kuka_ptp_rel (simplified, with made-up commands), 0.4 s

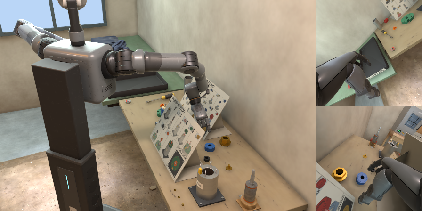R joints 65 67 -107 69 -97 78 -8, 447 -491 903, 13 -19 -97, -84 -54 -1, 55, tips 17 -2 124, 28 95 125, 6 44 75, -13 40 66. L joints 77 91 -104 101 94 -18 -13, 601 419 1054, 13 16 -98, -82 57 -1, 49, tips 16 -1 124, 28 -91 125, 6 -44 75, -13 -41 66. Torso joints 816. Base. Camera -1019 -917 1857, 79 39 -48, 43 -90 -2

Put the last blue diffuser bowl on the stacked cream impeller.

R: PTP_REL {A1 -6.34, A2 0.27, A3 -0.56, A4 -3.23, A5 0.73, A6 -6.40, A7 -4.42}
R: GRIP(55.0)
L: PTP_REL {A1 -0.09, A2 -0.06, A3 0.07, A4 -0.20, A5 0.45, A6 0.01, A7 -0.45}
L: GRIP(49.5)
